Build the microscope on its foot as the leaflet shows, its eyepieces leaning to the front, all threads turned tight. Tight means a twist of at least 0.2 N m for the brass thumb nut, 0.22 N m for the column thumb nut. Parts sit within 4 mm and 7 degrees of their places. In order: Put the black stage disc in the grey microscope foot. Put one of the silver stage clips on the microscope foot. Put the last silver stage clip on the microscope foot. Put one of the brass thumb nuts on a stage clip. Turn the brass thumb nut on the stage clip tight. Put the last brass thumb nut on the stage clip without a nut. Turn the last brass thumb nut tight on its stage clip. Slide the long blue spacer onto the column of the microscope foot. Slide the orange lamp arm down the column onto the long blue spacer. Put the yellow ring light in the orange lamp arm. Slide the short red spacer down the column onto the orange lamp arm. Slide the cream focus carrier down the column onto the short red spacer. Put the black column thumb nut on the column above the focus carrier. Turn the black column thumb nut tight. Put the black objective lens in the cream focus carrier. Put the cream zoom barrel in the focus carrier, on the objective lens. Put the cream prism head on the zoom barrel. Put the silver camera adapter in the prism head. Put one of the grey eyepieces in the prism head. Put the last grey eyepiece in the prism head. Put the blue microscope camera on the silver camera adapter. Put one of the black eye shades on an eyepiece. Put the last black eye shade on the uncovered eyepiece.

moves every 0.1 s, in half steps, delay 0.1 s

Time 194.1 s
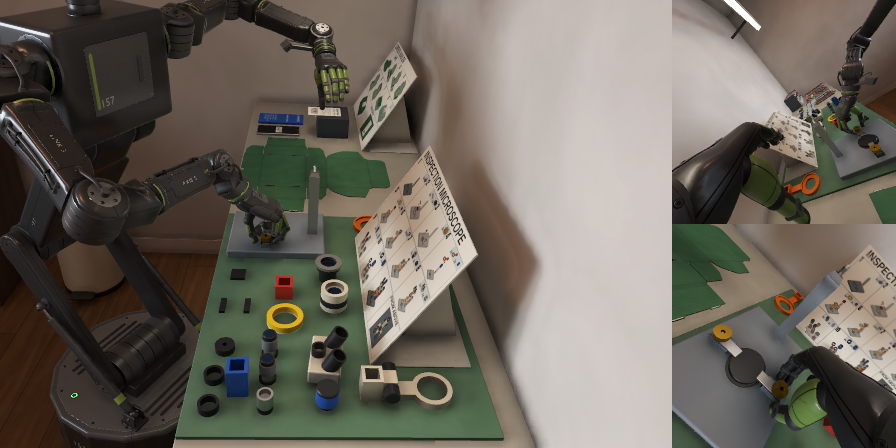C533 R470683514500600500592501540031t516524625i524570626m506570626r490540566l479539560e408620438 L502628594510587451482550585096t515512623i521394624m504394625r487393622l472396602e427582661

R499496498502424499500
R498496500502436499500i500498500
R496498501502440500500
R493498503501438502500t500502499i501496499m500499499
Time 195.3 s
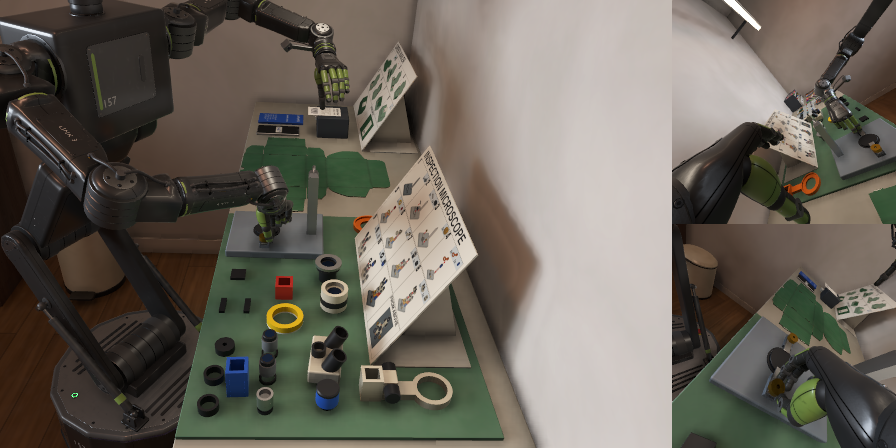C533 R471682514502600501501499600011t510538621i523567625m506559622r490540561l479540555e414620446 L501628594510587451482550585096t515512623i521394624m504394625r487393622l472396602e427582661

R490502500499554504500t509513496i499489498m500497500l500500498
R490502498497572503500t510513496r500501497l500501498
R490502500500576502500t507513496i499488497m500497500l500501498e469512472
R489502502500580500500i498487497m500497499e462538485
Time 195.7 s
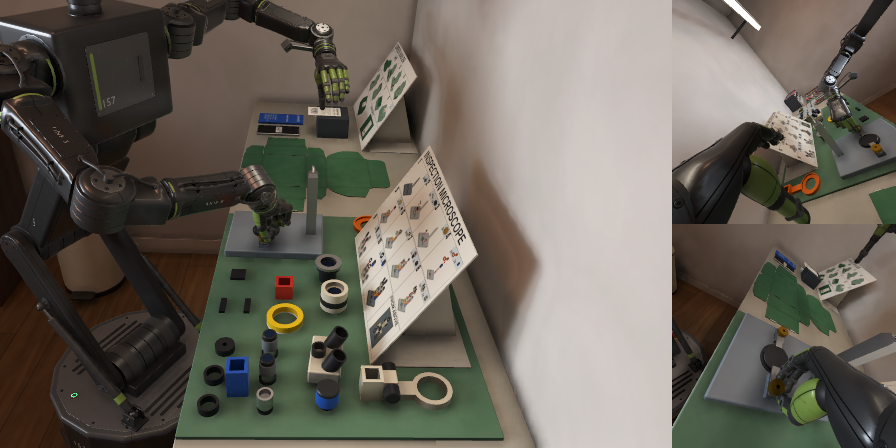C533 R471682513501600500539500592007t510540621i524567625m506556622r490540558l479541553e409620439 L502628594510587451482550585096t515512623i521394624m504394625r487393622l472396602e427582661

R489502504500580502500m500497499r500501499l500501499e466550498
R491502504500584502500
R493500504500592500500t508511497i499489497m500497500r499501499
R492500506500600498500i499489497r499501499
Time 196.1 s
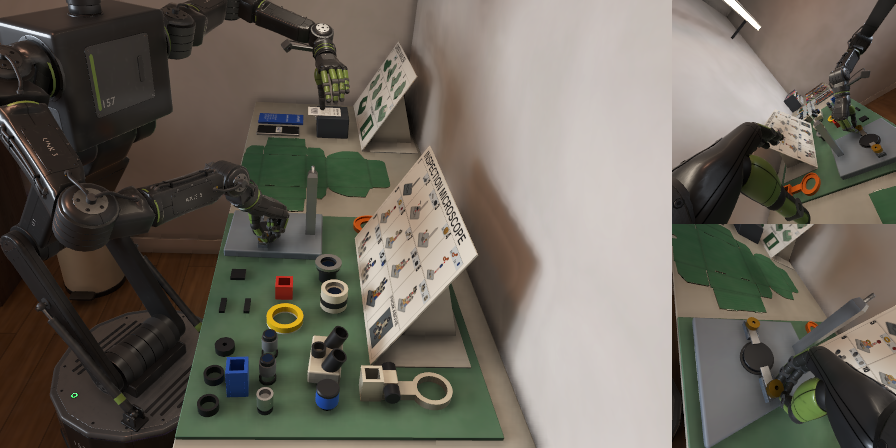C533 R471682513500600500584500555001t508543620i523563625m506555622r490541557l478542551e402630440 L502628594510587451482550585096t515512623i521394624m504394625r487393622l472396602e427582661

R494498507500608498500m500496499r499502499
R494498509500616500500t508510497i499492498m499495498
R496498509500620500500t508507498i499495499m499495499e519552611
R496498509500620500500t508504499i499497499m500496499e528534617
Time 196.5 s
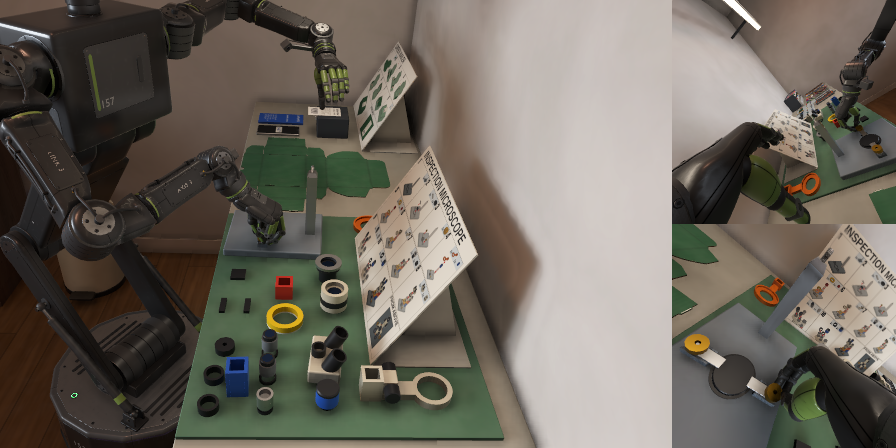C533 R470683513500600501598501478000t508546620i523556624m506556623r490543556l478542551e402644458 L501628594510587451482550585096t515512623i521394624m504394625r487393622l472396602e427582661

R495498511500620500500t508500501i500499500m500497499e549500606
R495498513498606500500t508498502i500502501m500497500e561472582
R499496512499562498500t507491504i501506502m500501500r500499502l500500501e542474549
R499496512499522498500t506481505i501512502m500507500r500499504l501498505
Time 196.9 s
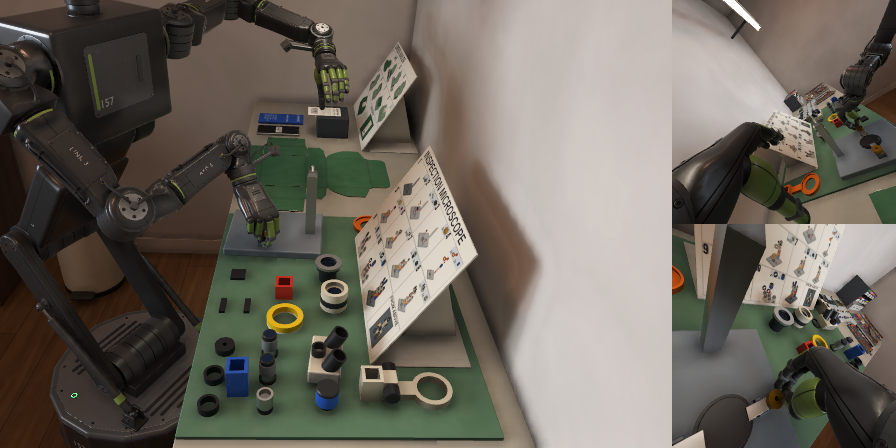C533 R470683512499600500554501416000t508549619i523555624m506559625r490543556l478542551e412641472 L502628594510587451482550585096t515512623i521394624m504394625r487393622l472396602e427582661

Rt506475505i501513501m500510500r500498509
Rt506473505m500509500l500499503
R497498514502500499500t508469506i500505500r500499505l500500502
R496498516t510467506l500500502
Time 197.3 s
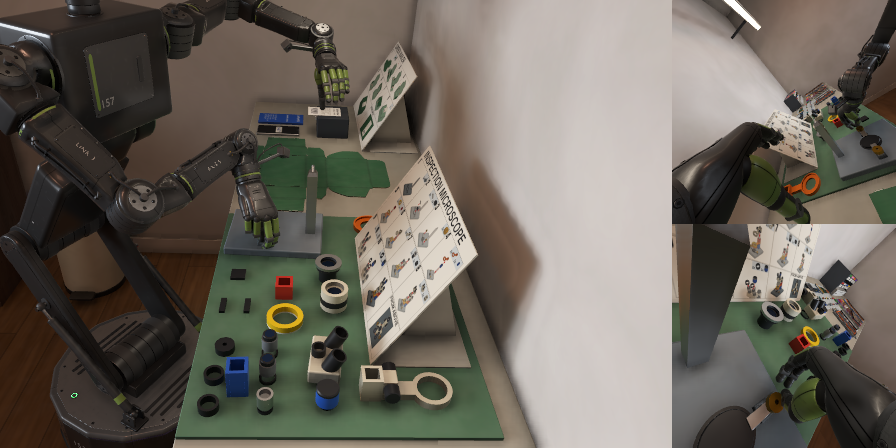C533 R470683512500600499550500414009t508544619i524568625m506568625r490541564l478540556e412641473 L502628594510587451482550585096t515512623i521394624m504394625r487393622l472396602e427582661

Rt512465506r500500501
R496498518t514462505l500500502
Rt516460505
R495498521502496499500t517459504
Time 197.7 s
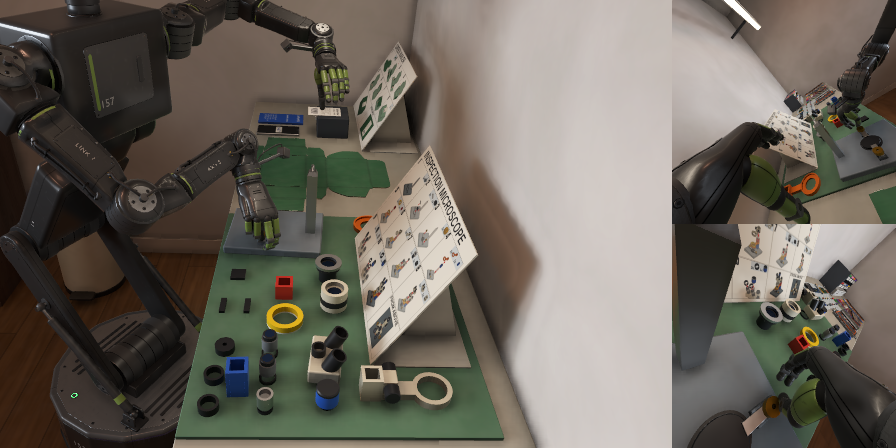C533 R470682511500600499550499413017t510537620i524569625m506569625r490541566l478540558e412641472 L502628594510587451482550585096t515512623i521394624m504394625r487393622l472396602e427582661

R498498501500500500500t518459503l501499501
Rt518459502
Rt517463500
Rt516466499
